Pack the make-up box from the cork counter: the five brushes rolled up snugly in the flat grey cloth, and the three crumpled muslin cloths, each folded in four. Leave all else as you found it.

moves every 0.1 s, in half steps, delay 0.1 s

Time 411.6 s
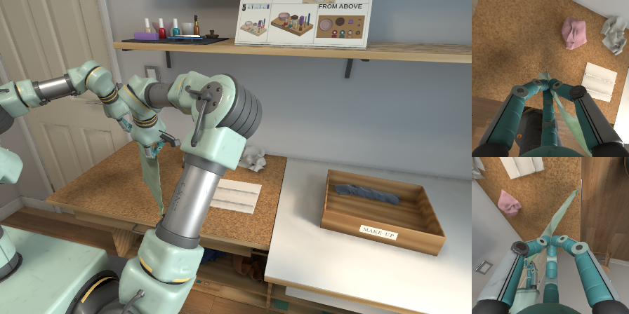C528 R443588428486585550415515450000t500493647i506505647m495506647e503530351 L412588478516586549581460544000t500505648i506493647m495492648e345553409

R513504489499526518500 L569502521511528509500
R511502489499526518500 L569502517511528509500
R511502491501526518500 L567502513512526507500
R511502493501526520500 L566502509510526507500
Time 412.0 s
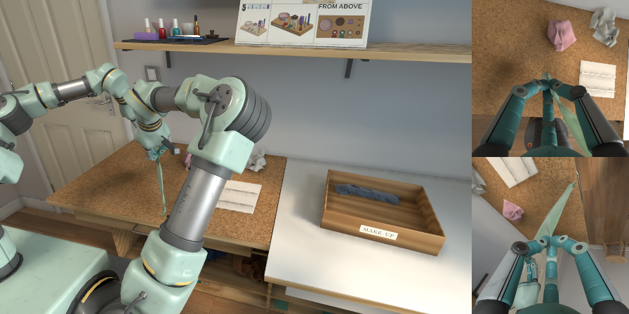C528 R446589427484584553406504466000t500493647i506505647m495506647e507530348 L426589482520583551590463525000t500505648i506493647m495492648e357555412

R511504493499524520500 L564504507511526509500
R508504495499524520500 L564502505511526511500
R508504495497522518500e508502495 L564502503513524511500
R508502495497522518500 L564502501513524511500
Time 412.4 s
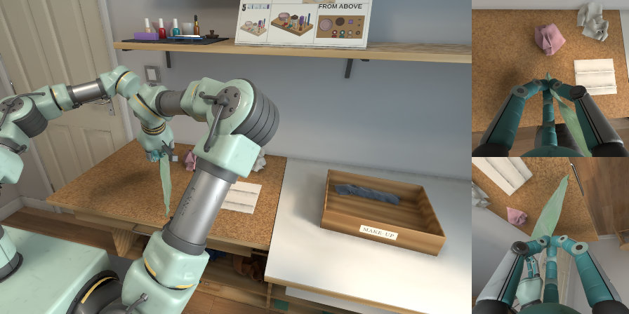C528 R447590426482582554403493478000t500493647i506505647m495506647e509531347 L436590484523582553594467510000t500505648i506493647m495491648e364556413

R506502494497522518500 L562502499513524511500
R506502494497522518500 L562502497513524511500
R506502494497522518500 L564502497513522511500
R506502494497522518500 L565504495513522511500
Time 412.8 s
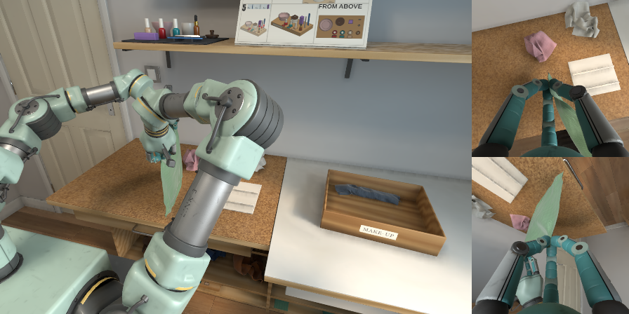C528 R449591426480581555402481493000t500493647i506505647m495506647e511531345 L448590484525579556596474492000t500505648i506493647m495491648e375557413

R506502494497524520500 L565502493513522511500
R504502496497524520500 L563502491513524511500
R504502496497524518500 L561502488513524511500
R502502496499520516500 L557502488511522511500
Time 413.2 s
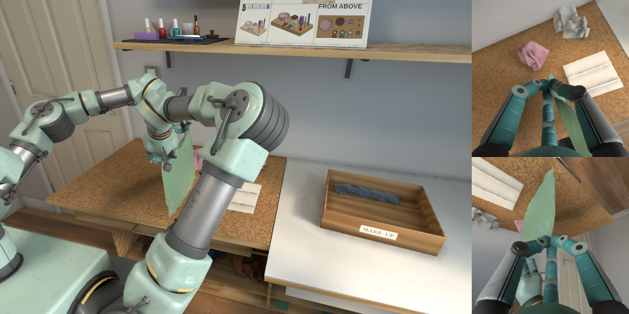C528 R450591425479580556405471506000t500493647i506505647m495506647e512531344 L459591484528577558596481479000t500505648i506493647m495491648e383558412

R500500496499514512500 L539502489507514509500
R500500498 L521500494504508504500
R498498498 L504498496
hold
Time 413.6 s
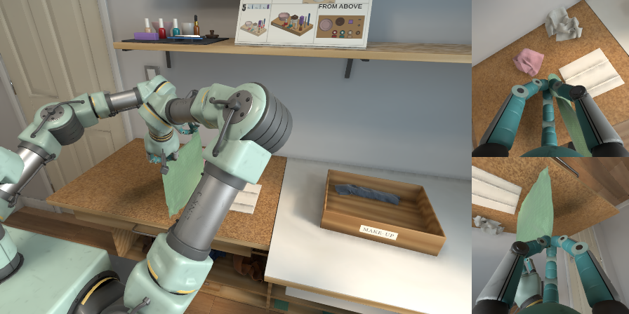C528 R451592425478579557407465514000t500493647i506505647m495505647e513531344 L466592482529576558595487470000t500505648i506493647m495491648e389560411

hold
hold
hold
R496498498 L494496498
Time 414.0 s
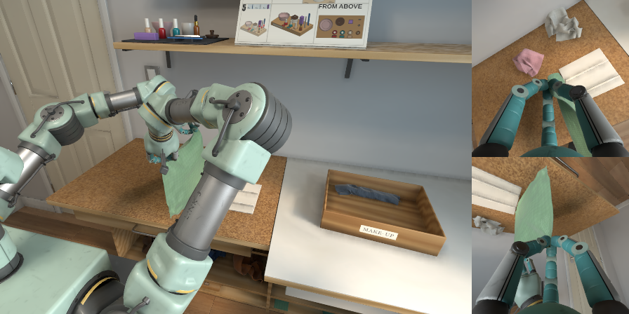C528 R450592425478579557407465514000t500493647i506505647m495505647e513531344 L465592482529576558595487470000t500505648i506493647m495491648e389560411

hold
hold
hold
L496498496
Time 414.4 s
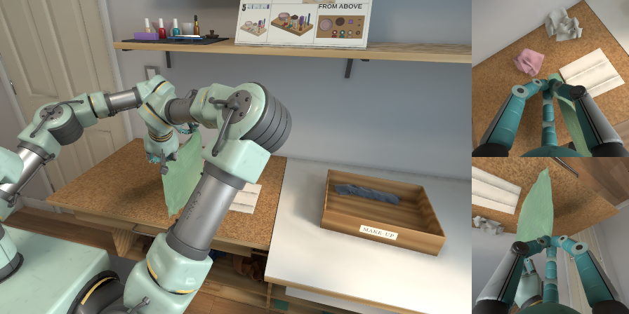C528 R450592425478579557407465514000t500493647i506505647m495505647e513531344 L465592483529576558595487470000t500505648i506493647m495491648e389560411

hold
hold
hold
hold
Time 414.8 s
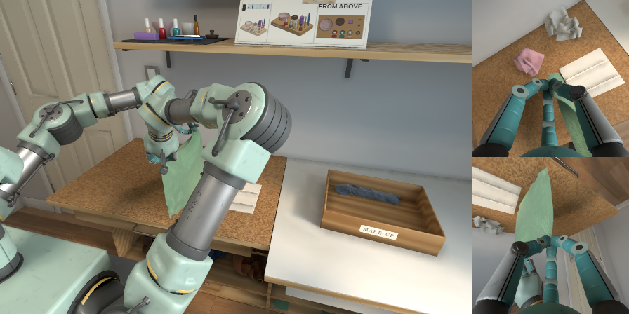C528 R450592425478579557407465514000t500493647i506505647m495505647e513531344 L465592482529576558595487470000t500505648i506493647m495491648e389560411

hold
hold
hold
hold
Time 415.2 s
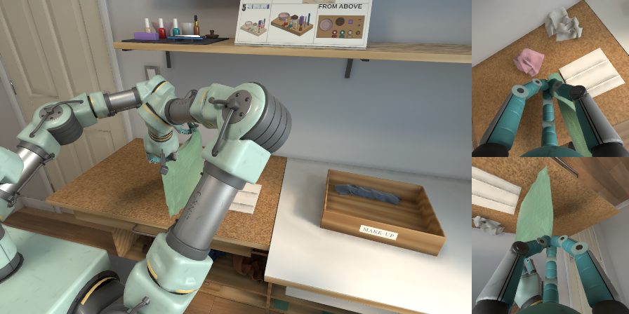C528 R450592425478579557407465514000t500493647i506505647m495505647e513531344 L465592482529576558595487470000t500505648i506493647m495491648e389560411

hold
hold
hold
Re505508512
Re520528526
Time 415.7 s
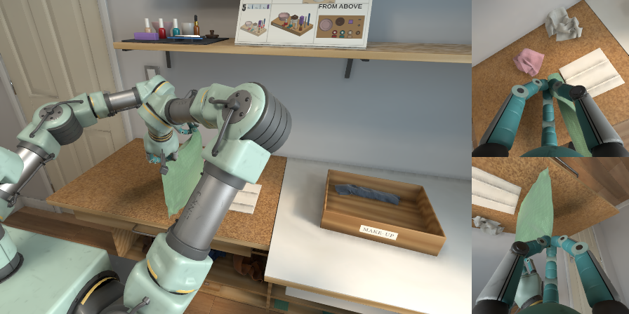C528 R450592425478579557407465514000t500493647i506505647m495505647e513532344 L465592482529576558595487470000t500505648i506493647m495491648e389559411

Re535548541
R498498498e542564549
Re540568553
Re536570553
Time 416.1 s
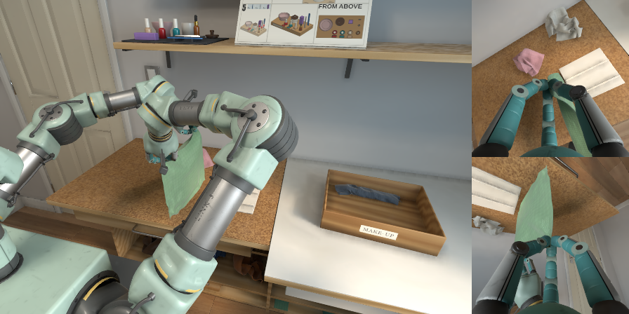C528 R450592425478579557407465514000t500493647i506505647m495505647e520540351 L465592482529576558595487470000t500505648i506493647m495491648e389560411

Re530572554
Re524572554
Re518574553
R498498500e512574553
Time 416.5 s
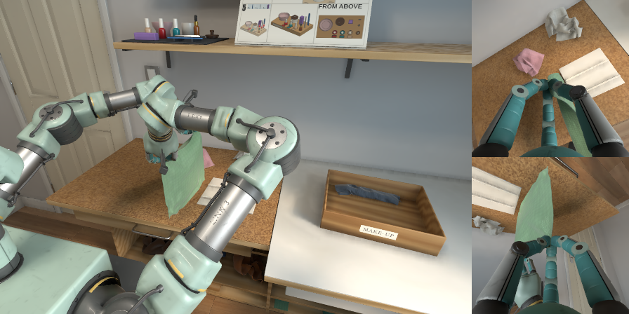C528 R450592425478579557407465514000t500493647i506505647m495505647e524549357 L465592482529576558595487470000t500505648i506493647m495491648e389559411

Re508574553
Re502572552
Re496570550
Re492572550
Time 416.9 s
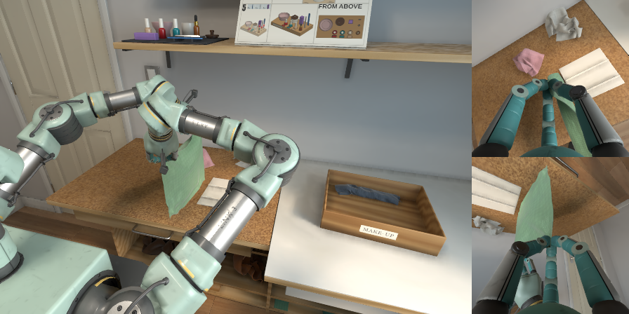C528 R450592425478579557408465514000t500493647i506505647m495505647e526561366 L465592482529576558595487470000t500505648i506493647m495491648e389559411

R496500498e486568547 L496500498
R492506495500500498500e483552539 L492506495
R486514495500502496500e484534529 L486514493498500500500
R478520494498502494500 L480520495
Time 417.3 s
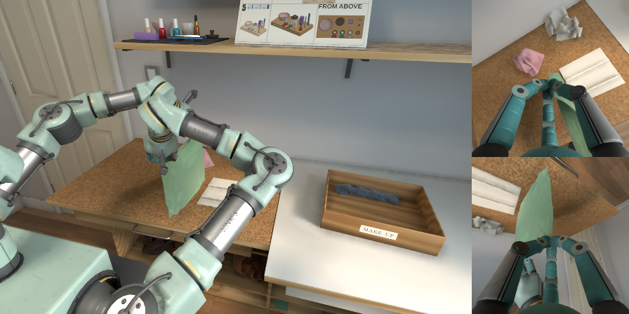C528 R450593425478579557407465514000t500493647i506505647m495505647e524573373 L465593482529576558595487470000t500505648i506493647m495491648e388559411

R474524498 L474524498496500500500
R468530502498502494500 L468530502496500500500
R464534505496502494500 L462534505496500502500
R455538509 L455538509494502502500
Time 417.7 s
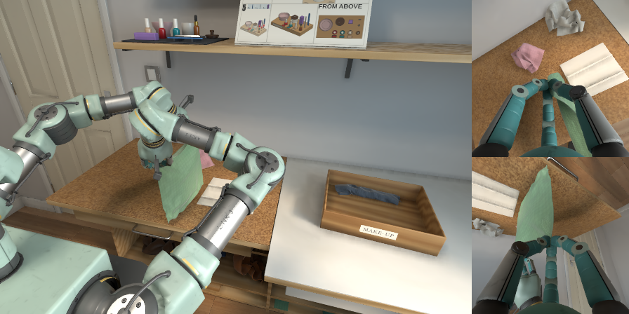C528 R446598425482580557406468515000t500493647i506505647m495505647e521574377 L460598482529577557595486471000t500505648i506493647m495491648e383561413

R449540510496502496500 L449540510
R443542512496500496500 L443542512494500502500
R441542514494502494500 L441542514494500502500
R441542514 L441540514494500502500
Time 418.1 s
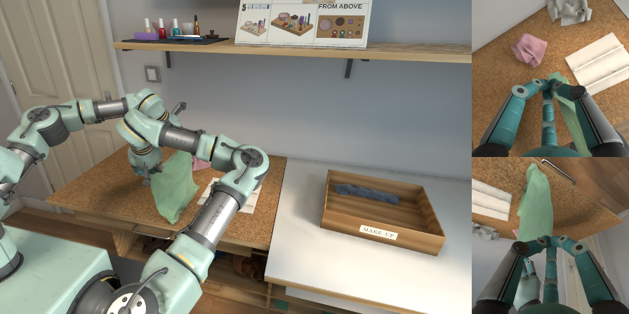C528 R437605427485582554406471516000t500493647i506505647m495506647e513576383 L452605484528579554595486471000t500505648i506493647m495491648e375564416

R441540514496502496500 L441540514494500502500
R439540513498500496500 L439540513494500502500
R437540513498500496500 L437538513
R439538513498500496500 L439538513494502502500
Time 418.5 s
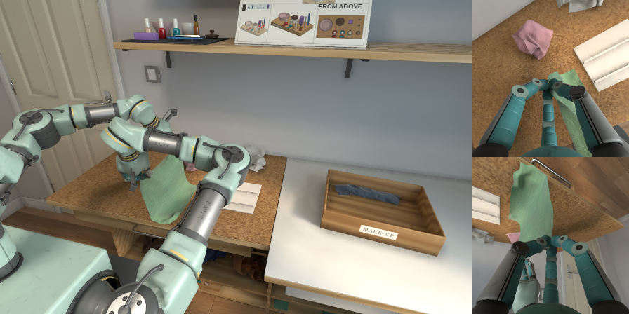C528 R425614431488584553405475518000t500493647i506505647m495506647e500578390 L440613488528582551595486471000t500505648i506493647m495491648e364568419

R441536512498502496500 L441536512
R445532512498502496500 L445534512494500502500
R445532512 L447532510
R447530512498500498500 L447530512496500500500
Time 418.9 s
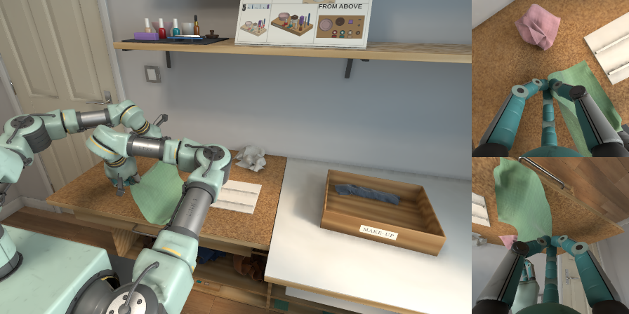C528 R415620433491585551404478519000t500493647i506505647m495506647e489581394 L430620490527583548595485471000t500505648i506493647m495491648e356572420

R447530512498500498500e445512514 L447530510496500500500
R451528510498500496500e447506510 L451526510496502502500
R457524509498502496500 L457524509496500502500
R467516506 L467518506496500502500
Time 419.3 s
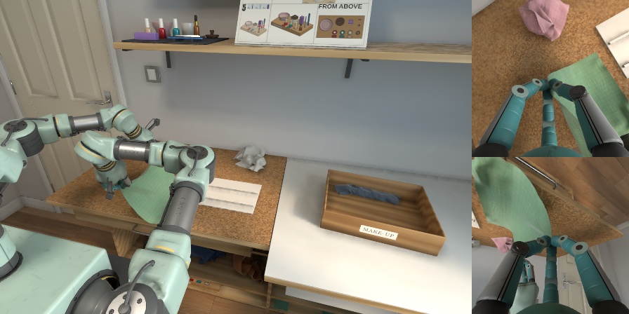C528 R406626436493586550404480520000t500493647i506505647m495506647e479582396 L421626492527585546595485471000t500505648i506493647m495491648e350575421

R478510502498500498500 L478512504
hold
L496500498
R500498498
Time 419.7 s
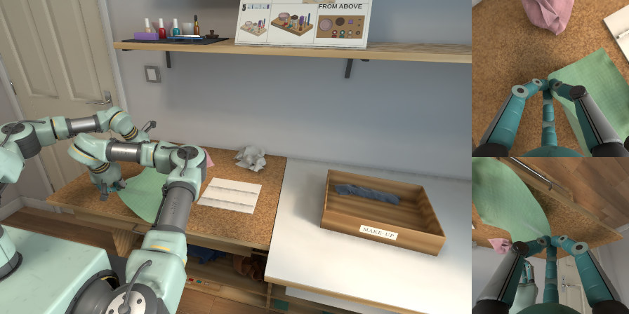C528 R403628436494587549404482520000t500493647i506505647m495506647e476583396 L418628493527585545595485471000t500505648i506493647m495491648e348577421

hold
hold
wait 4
R504496496 L504496496
R506496496 L506496496
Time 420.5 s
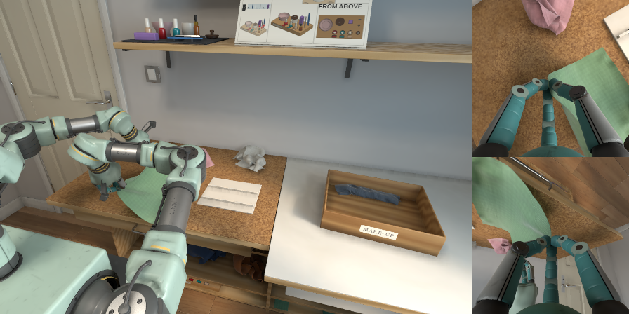C528 R403628436494587549404482520000t500493647i506505647m495506647e476583396 L418628493527585545595485472000t500505648i506493647m495491648e348577421

hold
hold
hold
hold
R495490492 L501490488
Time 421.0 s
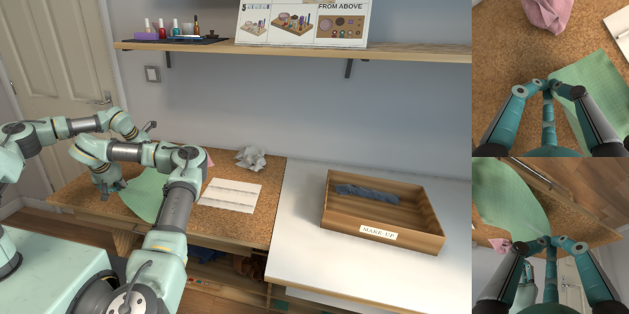C528 R403628436493587549404481520000t500493647i506505647m495506647e476583396 L418627493527585545595485472000t500505648i506493647m495491648e349577421

R489482485 L499482480
R485476481 L500476476
R485478481 L500476478
R487480485 L501480480
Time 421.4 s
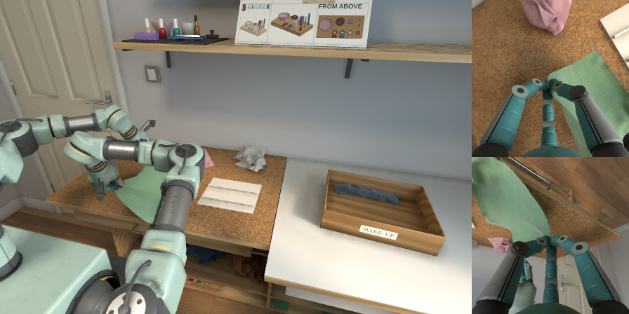C528 R401625434494587550404482520000t500493647i506505647m495506647e474580396 L418625490527585545595485471000t500505648i506493647m495491648e347574420

R491484487 L501484484
R495488492 L501488486
R497492492 L501492490
hold
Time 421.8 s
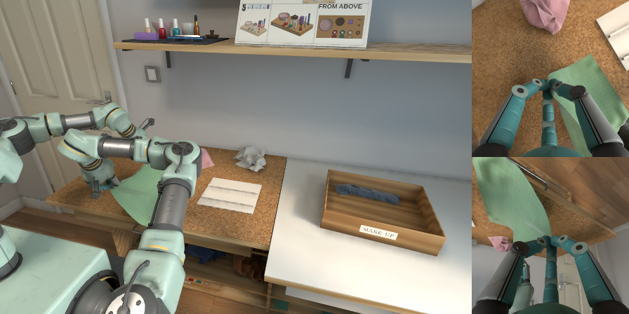C528 R400623433494587549404482520000t500493647i506505647m495506647e473579395 L418623488527585545595485472000t500505648i506493647m495491648e346573419

L502496496
hold
R502496498
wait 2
R506514498 L500512500
R514530499500496500500 L498528504500496502500
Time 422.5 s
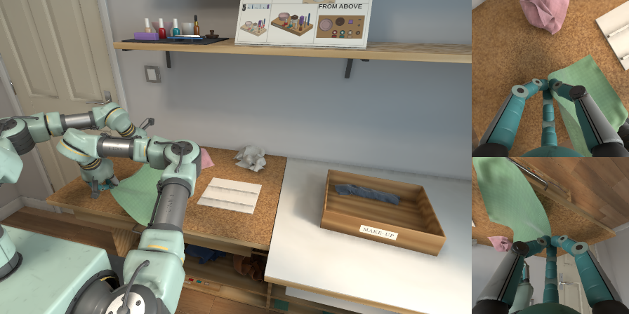C528 R400623432493587550404481520000t500493647i506505647m495506647e473579395 L418623488527585545595485472000t500505648i506493647m495491648e346573419

R520542499 L498540506498494502500
R526540500500494502500 L500540506500494502500
R530538498500494502500 L502536504500494502500
R533534494500494502500 L504534502500494504500
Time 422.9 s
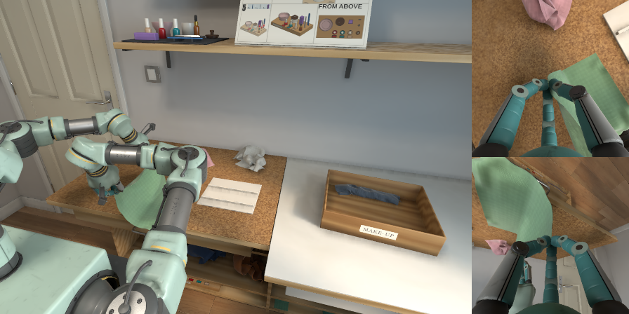C528 R403631433491587549403481517000t500493647i506505647m495506647e478585396 L418630490525586545596486475000t500505648i506493647m495491648e347577420

R537532493500494502500 L514532499502494504500
R543528491500496504500 L524530496502496506500
R551528488500498506500 L541528491503498508500
R557526486498500506500 L557524486503498508500
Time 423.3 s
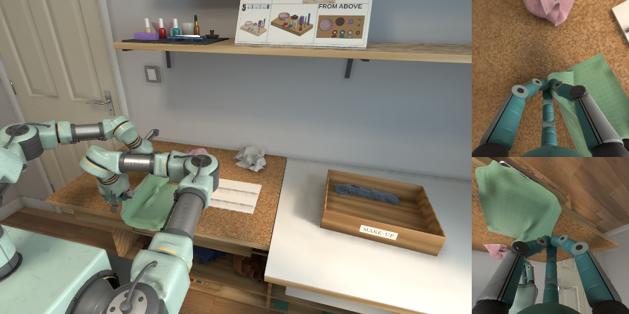C528 R410636432488587549403479514000t500493647i506505647m495506647e487590396 L421636490520586546597489477000t500505648i506493647m495491648e352579422

R559526484498498506500 L565524483503498508500
R559524486500498506500 L568524481503498508500
R557528486500498506500 L561528483503498508500
R557530486500500506500 L559530484503498508500
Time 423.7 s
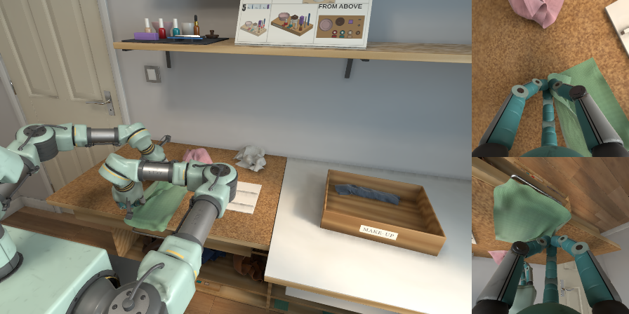C528 R420641430485586548404475513000t500493647i506505647m495506647e498596393 L432641487515586548597495478000t500505648i506494647m495492648e363580423

R555534486 L555534486504498506500
R553534486500498506500 L553534486504498506500
R549534488500498506500 L549534488504498506500
R545532489500498506500 L545532487505498508500
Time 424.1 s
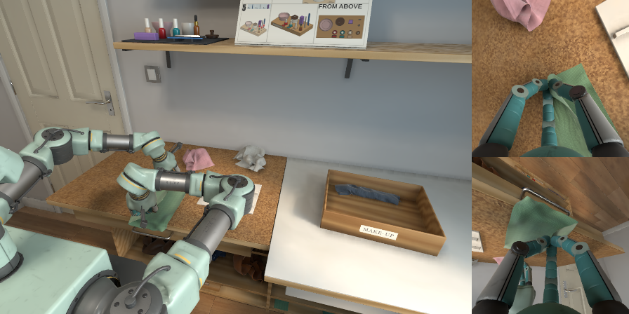C528 R429647428482586547405473513000t500493647i506505647m495506647e507601390 L440647486512586550598498479000t500505648i506494647m495492648e371582423

R541532489500498504500 L543532487
R539532491498498504500 L539530489504498504500
R535530491498500504500 L535530491504498504500
R533528492498500504500 L531528490504498504500
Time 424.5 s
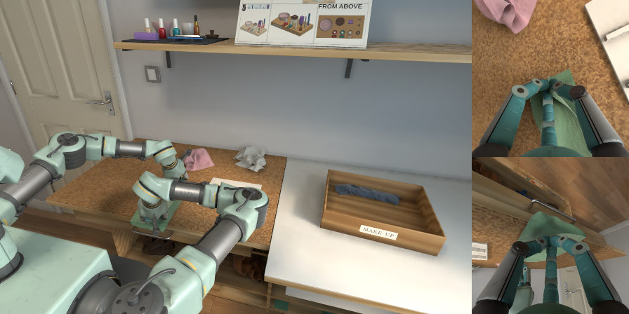C528 R436653426479586547405470512000t500493647i506505647m495506647e516608385 L448653484508585551598503481000t500505648i506494647m495492648e381585422

R525522494500500504500 L525520492504498504500
R518516495500498504500 L517514493504498504500
L508508497
R502502496
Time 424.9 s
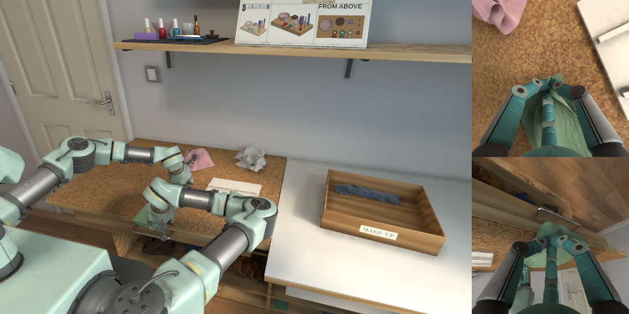C528 R441657426476586546406467512000t500493647i506505647m495506647e522613381 L452657483505584553598506482000t500505648i506494647m495492648e388588421

L498498498
hold
hold
hold
hold
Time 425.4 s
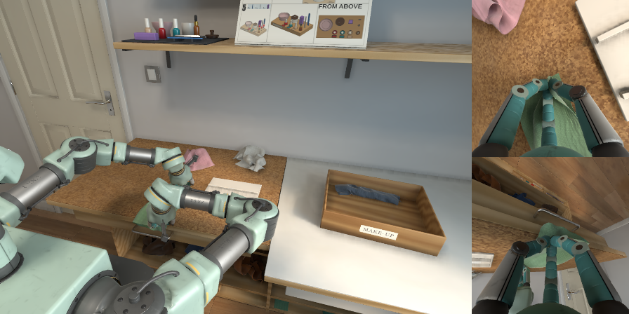C528 R441657425476586546406467512000t500493647i506505647m495506647e522614381 L453657483505584554598506482000t500505648i506494647m495492648e389588421

hold
R498498500 L496498500
R496498500 L494498500
hold
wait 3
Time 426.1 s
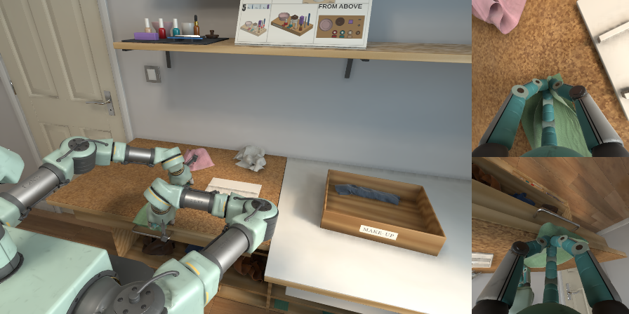C528 R440657426476586546406467512000t500493647i506505647m495506647e522614381 L452657483505584554598506482000t500505648i506494647m495492648e388588421

R488468499500500498500 L488470501496502498500
R476440502498502496500e474446524 L478442502492502495500
R464420503498502494500 L465418505488502493500
R458420503499502492500 L460418505488502493500
R454426505499502492500 L455424507489504491500
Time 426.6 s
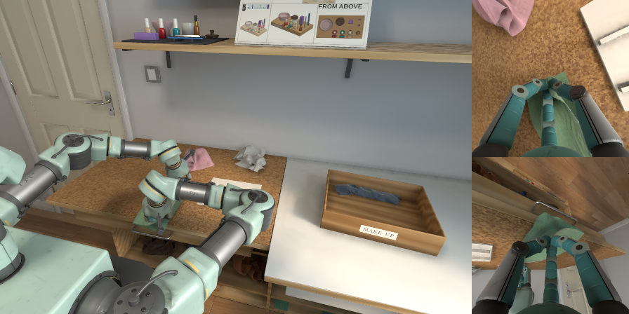C528 R438650426478586545406469513000t500493647i506505647m495506647e518606384 L449650484507586550598504481000t500505648i506494647m495492648e384584421

R451430506499502492500 L451432508489502491500
R447436508497502492500 L445436510488502493500
R441438510497500492500 L439438512488502495500
R433442511495502492500 L433440511488502495500
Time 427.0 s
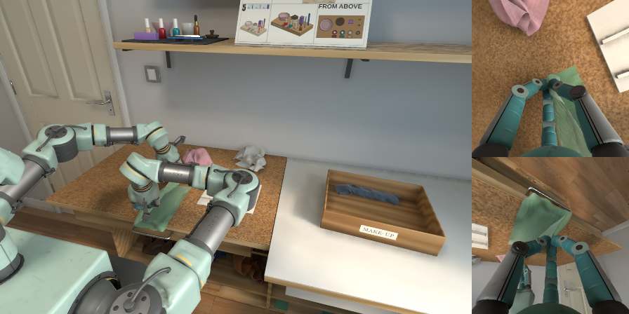C528 R428637428483588544404475514000t500493647i506505647m495506647e504592390 L440637486512589543598497480000t500505648i506494647m495492648e373577421

R427448513495502492500 L427446513488502493500
R425456512495502492500 L425456512488502493500
R425468512495502492500 L427468515488502493500
R429486513497500492500 L431486513488502495500
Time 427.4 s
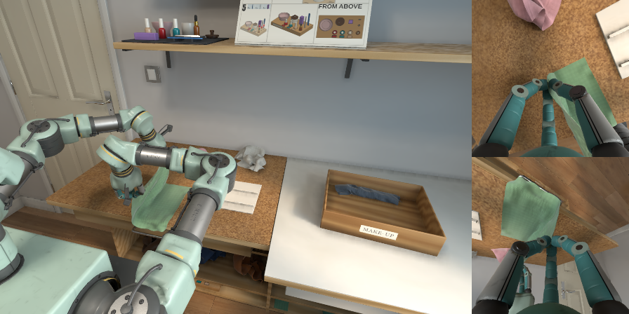C528 R416628430489590541403480516000t500493647i506505647m495506647e489584394 L427628488516592537597492479000t500505648i506494647m495492648e363574421

R433502511496500494500 L433502511490502497500
R437516511496500494500 L435516511490502497500
R441524512494502494500 L439526510492502497500
R447530510 L447532508492502497500
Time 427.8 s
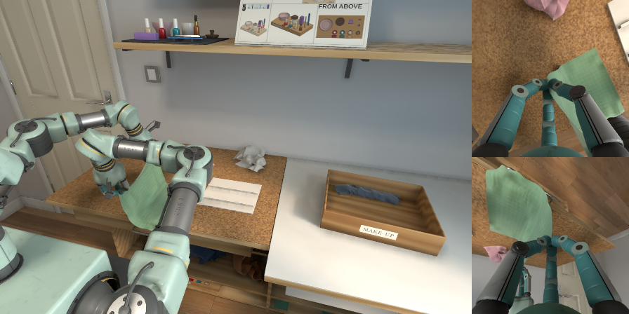C528 R405629432492592539403485517000t500493647i506505647m495506647e478582396 L417628491518593531597488478000t500505648i506494647m495492648e357575421

R455534507496502496500 L455534507492500497500
R465536505498500496500 L464536505492500497500
R474538504498500496500 L474538502494500500500
R480542503498500496500 L478540502
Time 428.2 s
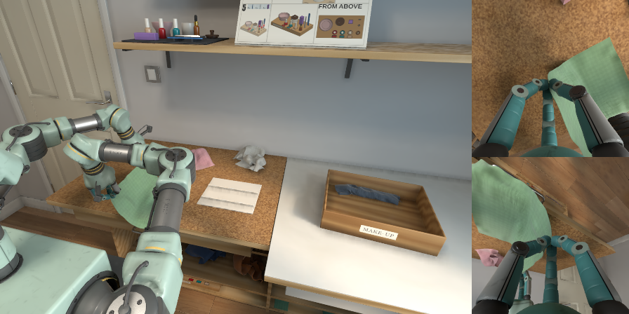C528 R397635434496593536402489518000t500493647i506505647m495506647e467585397 L408635492520594527596485478000t500505648i506494647m495492648e351580422

R482542499 L482542501498500502500
R486534499500502498500 L486536499496500502500
R490526499500502498500 L492526499
R496514500 L496514498
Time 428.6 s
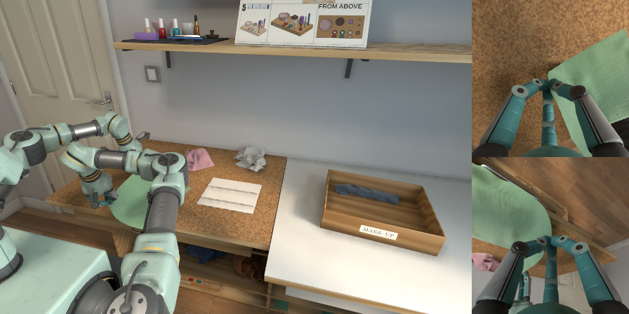C528 R393642435498593535402491518000t500493647i506505647m495506647e463589397 L405642493520595524597485478000t500505648i506494647m495492648e349584423

R500504498500500498500
hold
hold
hold
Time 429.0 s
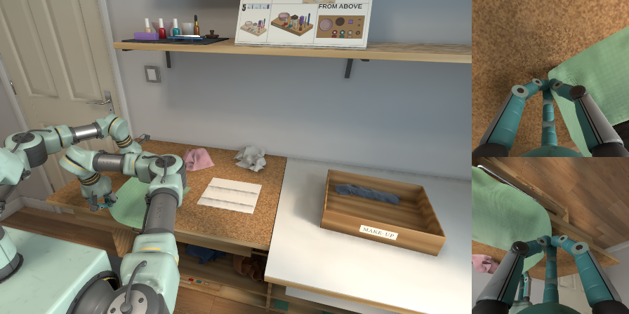C528 R392644435499593535402492518000t500493647i506505647m495506647e461590397 L404645493520595523597485479000t500505648i506494647m495492648e349585423

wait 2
L504496496
R504498496
L504496494
hold
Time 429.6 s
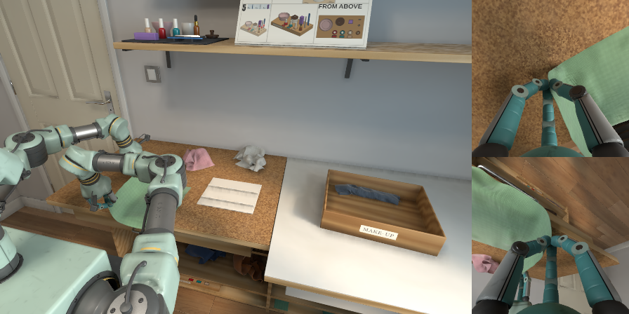C528 R393644435499593536402492518000t500493647i506505647m495506647e461590397 L404644493520595523597485479000t500505648i506494647m495492648e350585423

hold
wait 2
R512496495502500504500 L512496495502500504500
R525498492504498506500 L525496492504500506500
R537498491503498510500 L537498489505498508500
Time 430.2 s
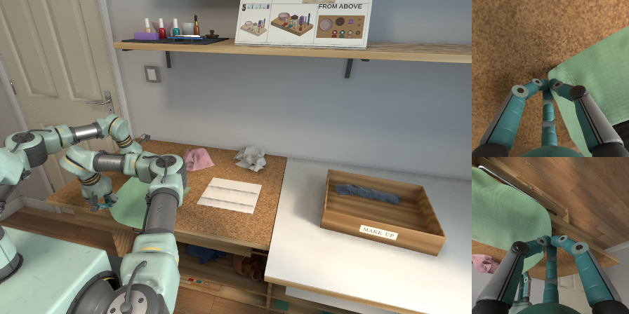C528 R393644435498593536402491518000t500493647i506505647m495506647e464591398 L405644493519595524597486479000t500505648i506494647m495492648e351585423

R543500489503498510500 L541500487507498511500
R543500489505498510500 L543500487507498511500
R545502487505498510500 L545500487507498511500
R547502485505498510500 L547502485507498511500
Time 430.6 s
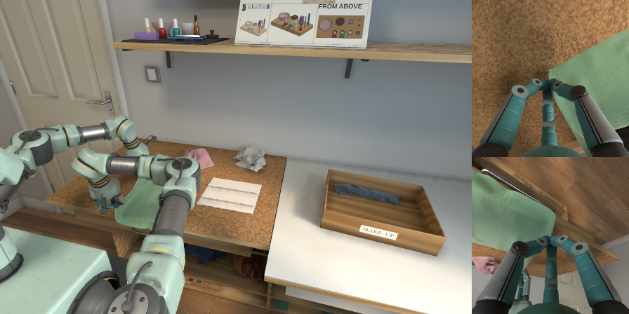C528 R400645433492592538403485517000t500493647i506505647m495506647e475594398 L412645491513595528598493479000t500505648i506494647m495492648e357583423

R551504486503498510500 L551504484507498511500
R555506486503498510500 L555504484507498511500
R559506486503498510500 L557506484507498511500
R561508487503498510500 L559508486507498511500
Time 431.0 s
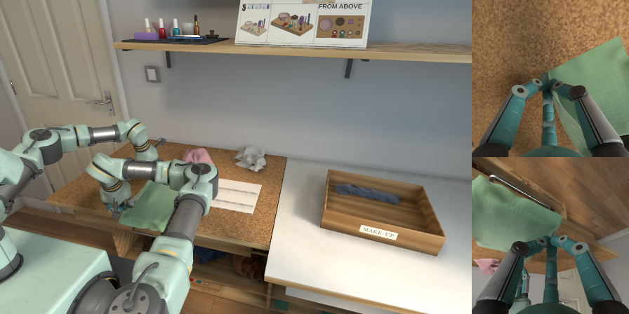C528 R409646431486590540404478515000t500493647i506505647m495506647e488598396 L421646489507595532598500480000t500505648i506494647m495492648e366582423

R559510486503498508500 L559508484507498511500
R557512486503500508500 L559510484507498509500
R555512486501500508500 L555510484506498506500
R555512486501498508500 L553512486506500504500
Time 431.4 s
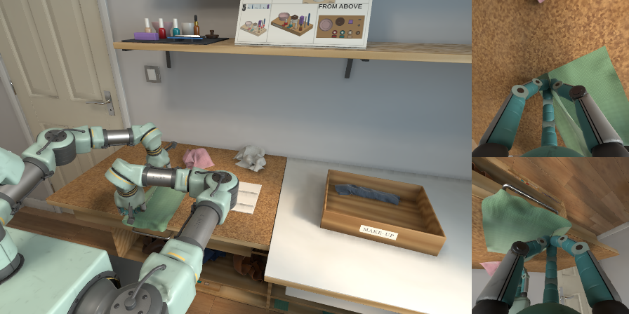C528 R418648430481589542405473514000t500493647i506505647m495506647e498601394 L430647488501594535598506482000t500505648i506494647m495492648e374583423

R555512488502498506500 L553512486506500504500
R553514488502498506500 L551514486506500504500
R549516488502498506500 L549516488506500504500
R547518487502500506500 L545518487506498502500
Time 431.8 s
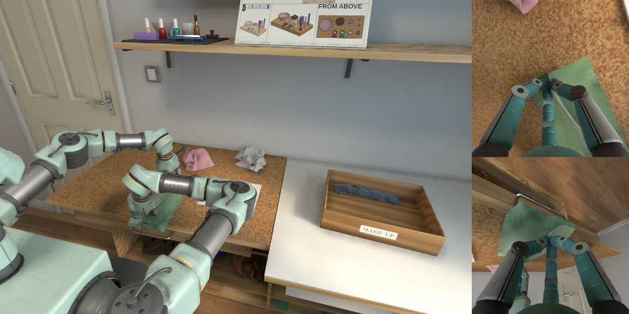C528 R427650428477587543406469512000t500493647i506505647m495506647e509606389 L439650486498593538598509482000t500505648i506494647m495492648e384584421

R543520489e548526470 L543520487506500502500
R541522489500500504500e544524469 L543522487504500502500
R539522491e544520469 L539520489504500502500
R533522490500498504500 L533520490504500502500
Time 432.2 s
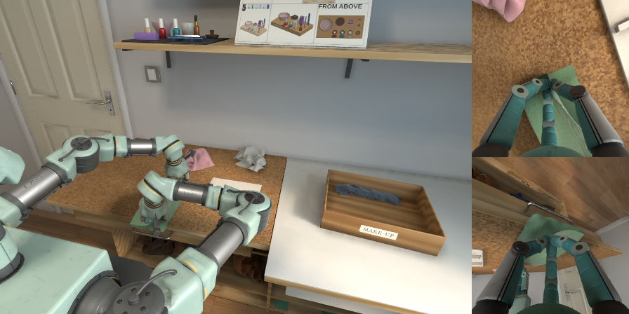C528 R436654426474586543407465512000t500493647i506505647m495506647e520611382 L448654484496591541598512483000t500505648i506494647m495492648e394588419

R525514494 L523514492506500502500
R512508495502500502500 L512506495
hold
hold
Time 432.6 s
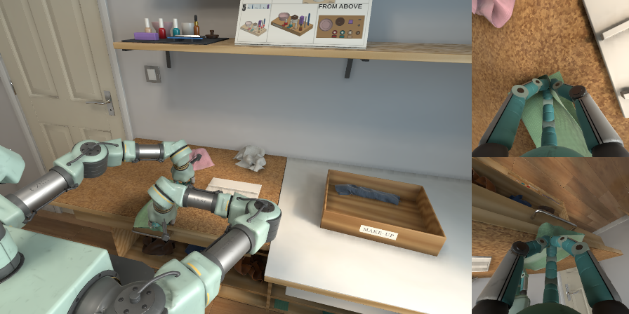C528 R441657425472586543407464511000t500493647i506505647m495506647e524614379 L452657483495590543598514483000t500505648i506494647m495492648e398590418

hold
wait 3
R496498500 L494498498
L492498497
hold
